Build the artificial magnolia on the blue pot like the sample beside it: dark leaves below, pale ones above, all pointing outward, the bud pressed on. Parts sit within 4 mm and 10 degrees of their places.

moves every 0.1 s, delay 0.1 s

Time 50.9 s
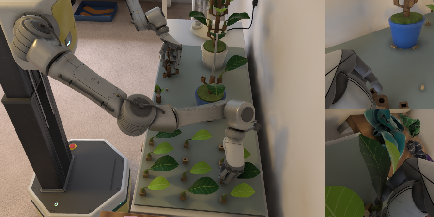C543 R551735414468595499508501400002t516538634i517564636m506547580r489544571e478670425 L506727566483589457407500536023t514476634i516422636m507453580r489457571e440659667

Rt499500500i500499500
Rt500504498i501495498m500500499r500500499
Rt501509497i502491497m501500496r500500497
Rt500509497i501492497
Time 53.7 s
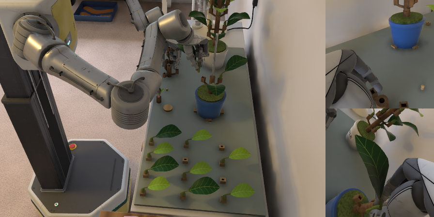C543 R535684506522596483550504587000t517539633i517562635m507548568r488546560e478646412 L506727566483589457407500536023t514476634i516422636m507453580r489457571e440659667

R513529514503491502500
R504519504
R500507501
hold
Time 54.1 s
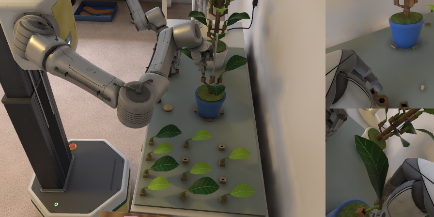C543 R539692510522597487542503591000t517539633i517562635m507548568r488546560e479651415 L506727566483589457407500536023t514476634i516422636m507453580r489457571e440659667

hold
R499500499501500500500
R499502498502500500500
R499503497503500500500
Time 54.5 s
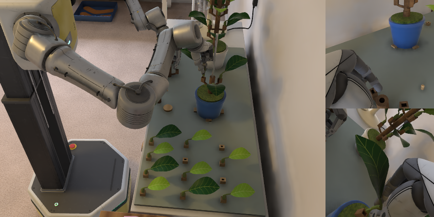C543 R539692510522597488542501591000t517539633i517562635m507548568r488546560e479652414 L506727566483589457407500536023t514476634i516422636m507453580r489457571e440659667

R499504497503500500500
R499504498
R499505499
R499504500
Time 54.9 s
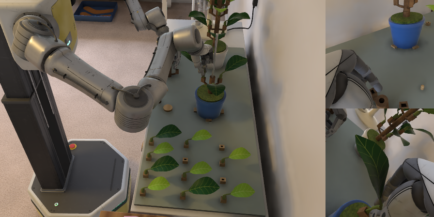C543 R539694510522597491542499591000t517539633i517562635m507548568r488546560e478654413 L506727566483589457407500536023t514476634i516422636m507453580r489457571e440659667

R499504500
R499504500
R499504500
R499504500
